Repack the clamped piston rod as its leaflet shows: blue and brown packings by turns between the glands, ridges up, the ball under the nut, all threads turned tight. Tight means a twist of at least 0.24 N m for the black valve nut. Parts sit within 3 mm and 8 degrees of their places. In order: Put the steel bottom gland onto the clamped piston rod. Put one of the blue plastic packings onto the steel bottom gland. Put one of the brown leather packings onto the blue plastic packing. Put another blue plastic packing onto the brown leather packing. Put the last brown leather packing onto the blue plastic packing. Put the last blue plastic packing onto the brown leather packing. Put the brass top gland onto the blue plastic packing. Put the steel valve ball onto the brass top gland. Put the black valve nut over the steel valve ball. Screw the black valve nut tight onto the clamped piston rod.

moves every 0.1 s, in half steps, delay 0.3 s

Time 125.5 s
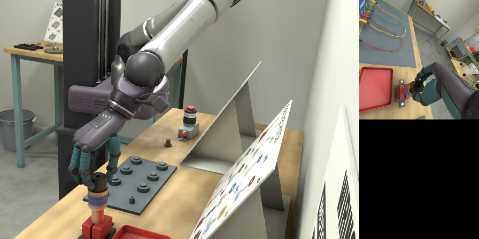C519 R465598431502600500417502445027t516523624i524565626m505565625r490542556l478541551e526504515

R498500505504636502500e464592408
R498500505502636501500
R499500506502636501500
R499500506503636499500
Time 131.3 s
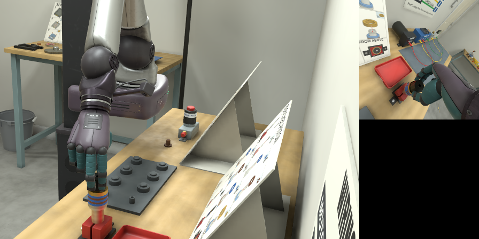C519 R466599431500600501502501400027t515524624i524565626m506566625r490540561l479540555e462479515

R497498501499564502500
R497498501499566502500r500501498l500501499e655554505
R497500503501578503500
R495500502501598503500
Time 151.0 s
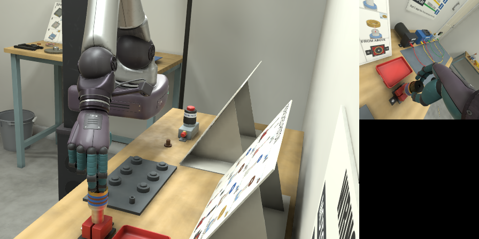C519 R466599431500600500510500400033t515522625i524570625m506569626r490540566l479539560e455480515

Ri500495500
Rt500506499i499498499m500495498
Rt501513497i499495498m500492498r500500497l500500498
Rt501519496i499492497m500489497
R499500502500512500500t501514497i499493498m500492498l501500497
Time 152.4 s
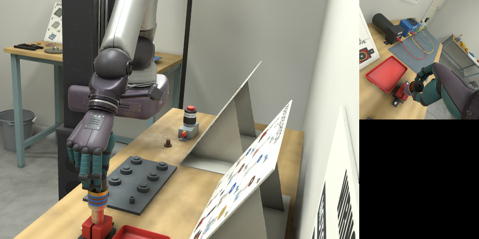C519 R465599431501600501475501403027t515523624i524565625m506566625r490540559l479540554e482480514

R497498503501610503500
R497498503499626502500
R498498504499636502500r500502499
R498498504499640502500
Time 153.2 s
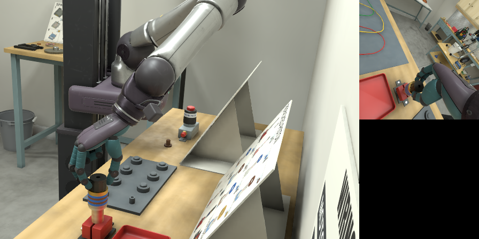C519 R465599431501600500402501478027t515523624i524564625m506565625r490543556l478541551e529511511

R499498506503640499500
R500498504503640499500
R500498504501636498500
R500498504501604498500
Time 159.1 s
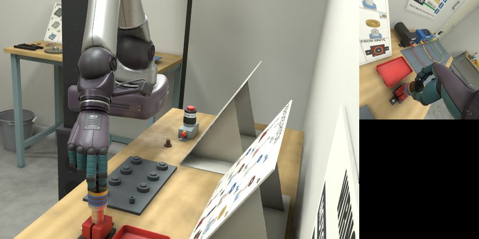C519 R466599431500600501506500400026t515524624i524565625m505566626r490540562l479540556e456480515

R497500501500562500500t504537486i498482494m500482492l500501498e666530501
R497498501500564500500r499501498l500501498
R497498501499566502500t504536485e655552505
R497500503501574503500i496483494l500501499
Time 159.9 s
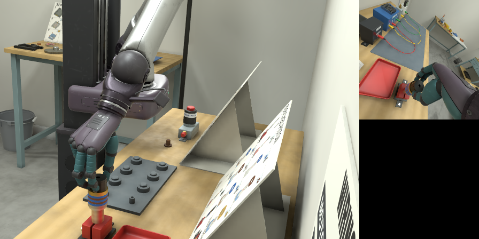C519 R465599431501600501443501418025t515525624i524564625m506566625r490541557l478541552e503487515

R496498505499640502500
R496498505501640503500
R498498505502642501500
R498498505502642501500
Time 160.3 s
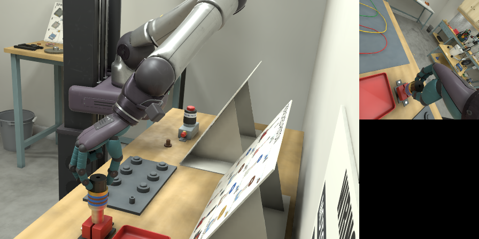C519 R465599431501600500403501475025t515525624i524565625m505566625r490542556l478541551e528508513

R497498507503640499500
R499498508503640499500
R499498508503640499500
R499498506503624499500
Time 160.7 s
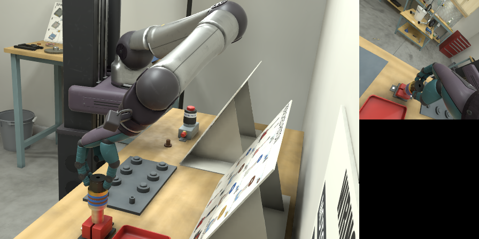C519 R465599431500600499413501549025t514525624i524565625m505566626r490543556l478541551e528524500

R499498506503586497500t504535487m500483493
hold
Rt505536485i497482493m500482492
hold
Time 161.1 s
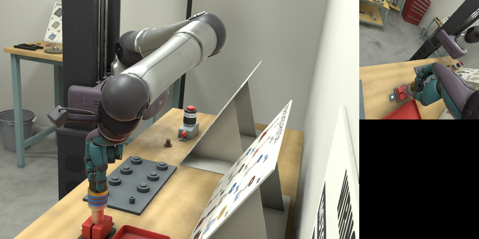C519 R465599431499600499468500595025t515525624i524565625m505566626r490543556l478541551e515531486

hold
Rt503532489i498485495m500485494
R498496504t501514497i499494498m500494498
Rt500499500i500501500m500501500
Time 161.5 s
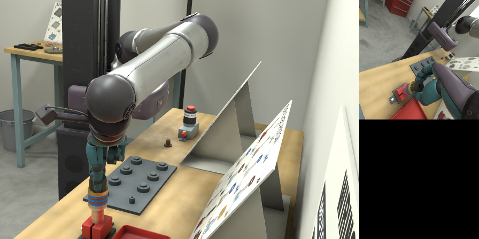C519 R465599432500600500480500598026t515524624i523565625m506565625r490543556l478541551e510531483

R498496504500492500500t500497500i500503500m499503500e507504503
R498498504498456499500t500496500i500505500m500505500e535500520
R497500501498414499500t500491499i500512499m500512499r500500503l500499502
R497502501500380500500i500510500m500510499r500499504l500498505
R498502499500362500500t500496500m500506500r500497505
R498502499501356503500t500501500m500501500r500498506
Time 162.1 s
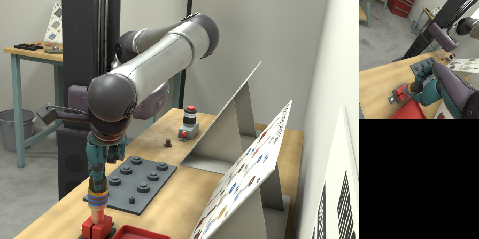C519 R465599432500600500475500597032t515521625i524568625m506569626r490543556l478541551e512531484

R498500499501354503500r500500504l500500502
R497500501501354503500r500501503
R497502501499354502500r500500502l501500502
R500504500499354502500
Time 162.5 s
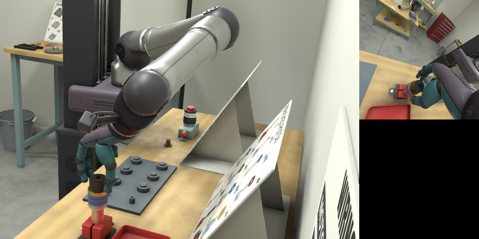C519 R465600431501600499419502559048t515514624i524577625m506578625r490540562l478539556e525526496

R502502501498362504500l500500502
R504500502498400504500r500500501l500500502
R503498503497442503500
hold
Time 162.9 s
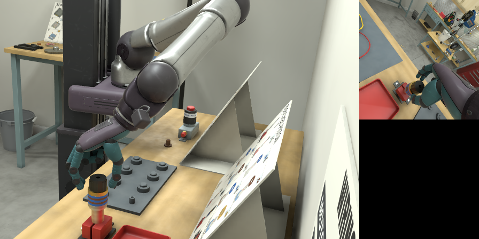C519 R465600431502600501401502484047t515516624i524578625m506578625r490541565l479539558e529513510

R499500502
hold
hold
hold
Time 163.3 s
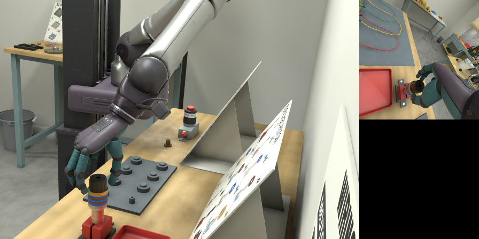C519 R465600431500600500417500443047t515516624i524578625m506578625r490541566l479539560e523501514

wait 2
R497500503
R495500502
hold
R497500501
hold
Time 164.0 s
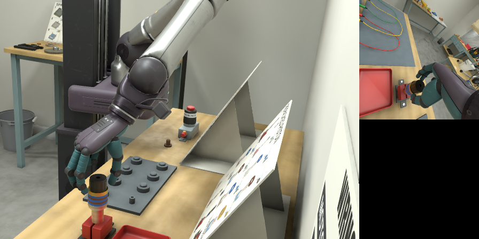C519 R465600431500600500418500443047t515516624i524578625m506578625r490541566l479539560e523501514

hold
Rt500505500i500495500m500495500
hold
Ri500495500m500495500
Rt499503500i500495500m500495500
Rt499503500i500495500m500495500
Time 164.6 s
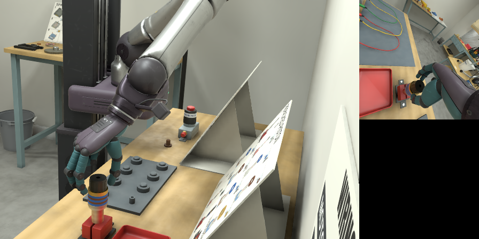C519 R465601431500600500418500443045t515517624i524577625m506577625r490541566l479539560e522501514

Rt500499500i500495500m500495500
Ri500495500m500495500
Ri500495500m500495500
Ri500495500m500495500
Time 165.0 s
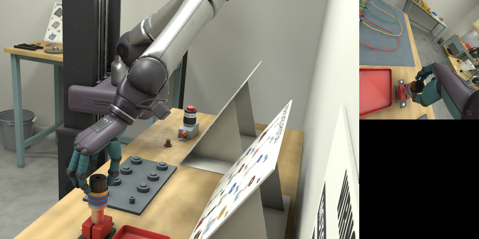C519 R465601431500600500418500443034t515521624i524570625m506570625r490541566l479539560e522501514

Rt500506499i499497499m500498499
Rt501520496i498491497m500492496r500500498l500500498
Rt503533490i498486494m500486493r500500497l501500497
R498498504500524500500t504535488i498483494m499483492
R497498503500568500500t504535487i497481493m499481491r500500497l501501497
R497498503500610500500t504534487i497484494m499481492r500500497
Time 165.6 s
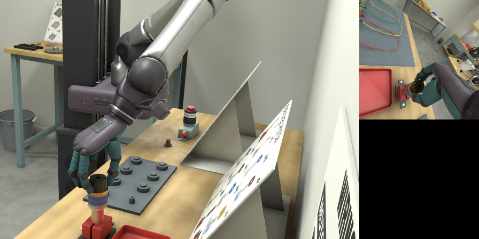C519 R465601431500600500418500443029t515521624i524564625m506565625r490541566l479539560e522501514

R498500504500636500500t505534487i497485495m500483493l500500498
R498500504500636500500r500500497l500500498
R498500504500622500500m499482492l500500498
R496500505501602498500i497484494m499484492r500500497l500501498
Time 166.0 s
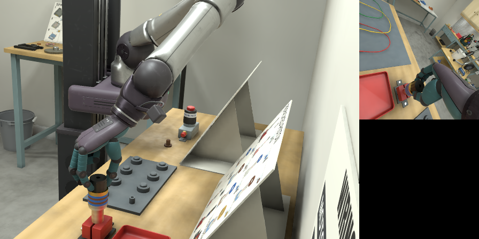C519 R465600431500600500406500467020t514526623i524560624m505562624r490541562l479540556e529510512

R496500505501584498500t507536486i496481493m499481492l500501498
R496500505501572498500r499501498l500501498
R498500505501562498500i496483494
R498500505501554498500i496482493l500501499
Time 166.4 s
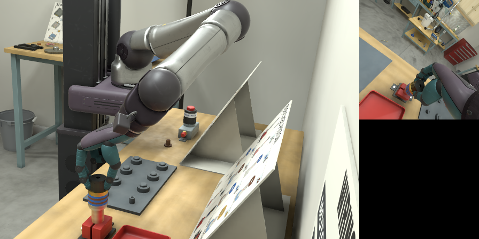C519 R465600431500600499406500535018t512527623i524560625m505561625r491541559l479540553e529525501

R498500504501546498500t505537485i496481492m503482491r500501499
R498500504501536498500t505537485m503481491
Ri497480492r500501499
Rt506538484m498480490r500501499
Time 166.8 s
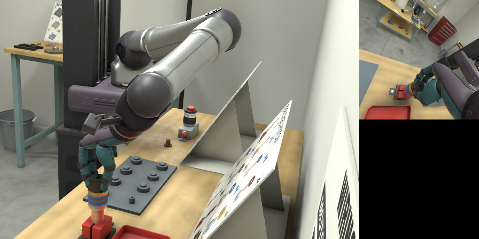C519 R465600431500600500425500566018t514527624i524559625m502560625r490541557l478541552e524529494

Rt506539484i496480492
Rt507540484m495479490
hold
R498502499498502499500t508540484i494481492
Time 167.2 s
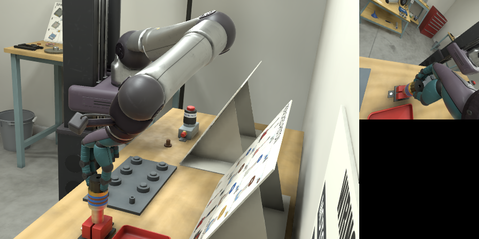C519 R465600432500600500436499577018t512526624i527558625m510560626r490542556l478542551e521530491

R497502501498514499500
R499502502498526499500
R499502502500536500500e476516476
R502502501500542500500t512542483
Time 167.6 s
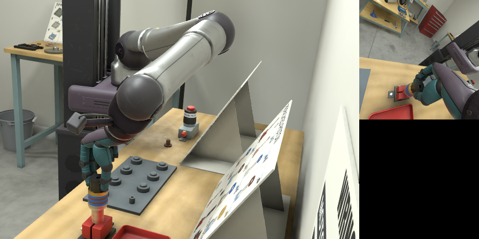C519 R465600432500600501436499577020t510525624i525558626m509561626r490543555l478542551e520530491

R500502500498544499500
R500502500498546499500t511541483i496480491m496478489
R499502502499544497500
R499502502499542497500
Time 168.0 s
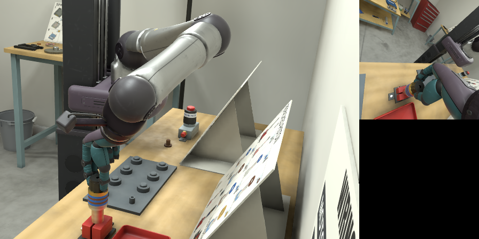C519 R464600432499600501450499587018t508526624i524557625m509560626r490543555l478542551e517532488

R500502500499530497500t512541483i491485493
R502502501498518499500
R502502501t516541483i492485493
Ri495481492
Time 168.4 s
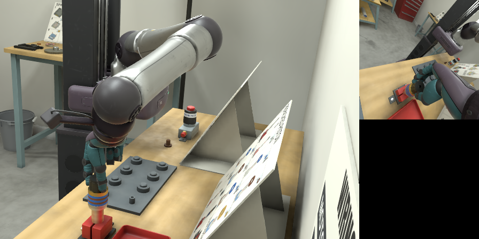C519 R464600432500600501472499596016t505526624i529553624m508561626r490543555l478542551e512533484

hold
hold
R500502500t508523494i492490496m498487495
R500500500t499500500i497500500m500499500
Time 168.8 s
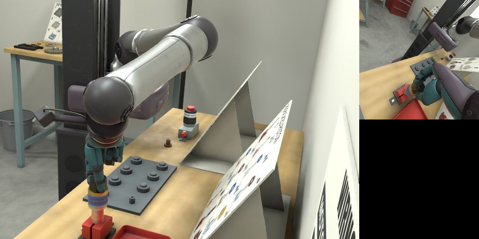C519 R464600432500600501480499598019t505525624i527556625m507562627r490543555l478542551e510533483

Rt499498500i498502500m500502500
Rt500497499i500504499m500503499
Rt503492499i501514499m500510499r500498502l501499502
Rt506483499i497527498m499522498r500499504l500499503
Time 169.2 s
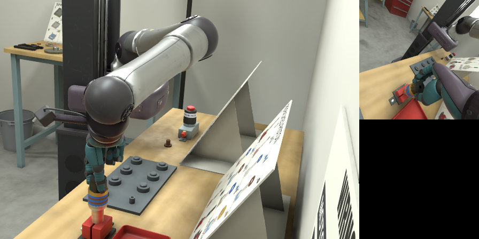C519 R464600432500600501480499598022t505523624i528557626m507564627r490543556l478542551e510533483

Rt507475500i495537498m499535497r500498507l501498505
R498496504t506482501i497526500m499523499l500499503
R498484504i497512501m500510500r500499503
R498468505t502499500r500500502l500500502
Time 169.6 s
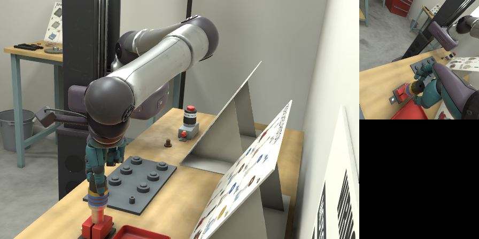C519 R465600432500600500480500598050t509512624i528576625m507578626r490541558l478541553e511533483

R500446511498494504500t501501500r500500502
R500432520498488510500t501501500
R503428528496482518500i500499500r500500502l500500502e550472544
R504434535493476525500r500500502
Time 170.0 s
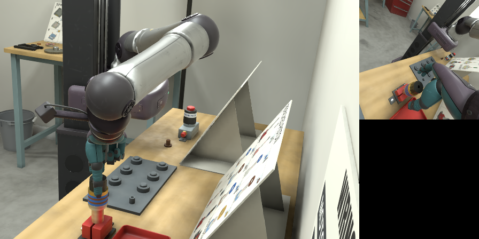C519 R465598432500600500480500598081t514499624i524595625m506595625r490540563l478540557e511531484

R504444539491472529500
R505452542491470529500l501499501
R503458547491470531500
R504462550489470530500
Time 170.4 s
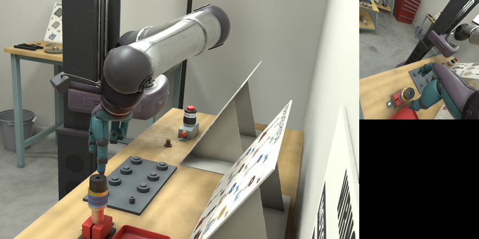C519 R465587436490599497470500595080t515499624i524594626m506595625r490540565l478540559e517526490

R503464556487468529500
R504466559486470527500
R503472558488474523500
R501478551489480519500
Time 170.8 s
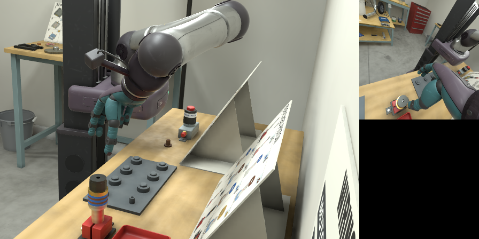C519 R465580443476596488454500589080t515499624i524594626m506595625r490540566l479539560e530524502

R500486535
R498492519497494507500
hold
hold
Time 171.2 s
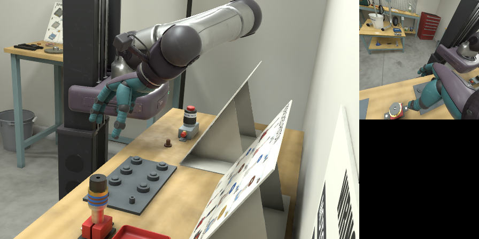C519 R466576451467592477442499582080t515499624i524594626m506595625r490540566l479539560e540522518

hold
hold
hold
hold
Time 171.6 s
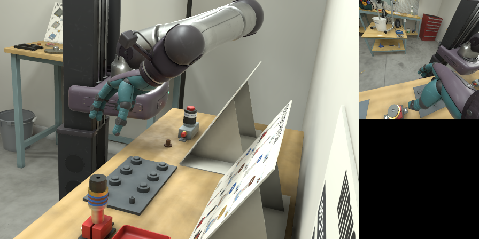C519 R466575452465591476441499581080t515499624i524594626m506595625r490540566l479539560e542522522

hold
hold
hold
hold
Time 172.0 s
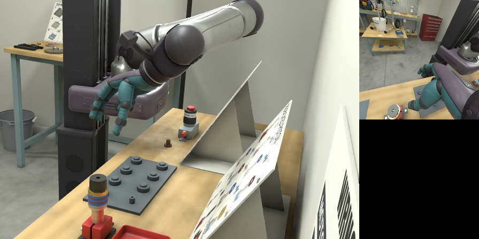C519 R466575452465591476441499581080t515499624i524594626m506595625r490540566l479539560e542522522

hold
hold
hold
hold
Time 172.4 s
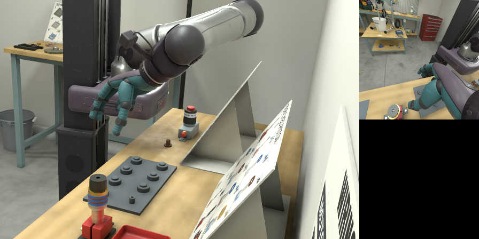C519 R466575452465591476441499581080t515499624i524594626m506595625r490540566l479539560e542522522

done
